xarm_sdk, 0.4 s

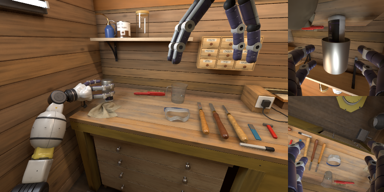R 675 0 419, 0 0 -100, -44 90 0, 202, tips 29 -117 235, 29 116 235, -29 116 235, -29 -116 235. L 980 676 128, 96 -27 -6, 27 96 0, 141, tips 29 84 235, 29 -83 235, -29 -83 235, -29 83 235. Camera 194 34 463, 86 34 -39, 37 -93 0
right.set_servo_cartesian([675.2, 0.3, 419.2, 179.9, 0.0, -153.7])
right.set_gripper_position(850)
right.move_thumb(29.5, -116.6, 234.7)
right.move_index(29.5, 116.4, 234.7)
right.move_middle(-29.5, 116.4, 234.7)
right.move_ring(-29.5, -116.4, 234.7)
left.set_servo_cartesian([980.5, 675.9, 128.5, -179.3, 86.8, 165.2])
left.set_gripper_position(592)
left.move_thumb(29.5, 83.6, 234.9)
left.move_index(29.5, -82.5, 234.9)
left.move_middle(-29.5, -82.7, 234.8)
left.move_ring(-29.5, 82.7, 235.1)

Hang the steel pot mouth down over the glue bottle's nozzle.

right.set_servo_cartesian([675.0, 0.2, 419.3, 180.0, 0.0, -153.7])
left.set_servo_cartesian([913.1, 694.2, 161.3, -180.1, 86.8, 164.0])
left.set_gripper_position(595)
left.move_thumb(29.5, 83.4, 234.9)
left.move_index(29.5, -83.2, 234.9)
left.move_middle(-29.5, -83.4, 234.8)
left.move_ring(-29.5, 83.5, 235.0)
